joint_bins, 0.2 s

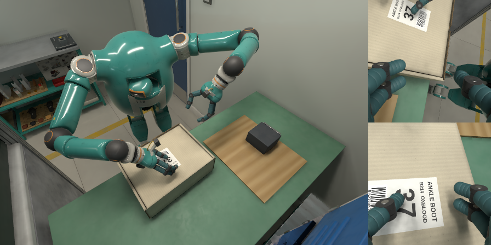R joints 67 46 -40 95 90 -69 38, 521 -34 144, 7 67 -74, 97 13 21, 61, tips 0 -41 146, 12 38 147, -12 38 147. L joints 92 82 -63 113 128 -68 76, 414 137 268, -8 -59 -80, -88 -34 33, 59, tips 0 39 146, 12 -37 147, -12 -38 147. Torso joints 456. Base. Camera 886 -110 808, -61 25 -75, 41 91 -3

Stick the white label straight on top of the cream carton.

127 125 126 123 126 129 124 121 128 128 128 128 128 128 128 128 128 128 128 128 128 128 128 128 121 128 128 128 128 128 128 128 128 128 128 128 128 128
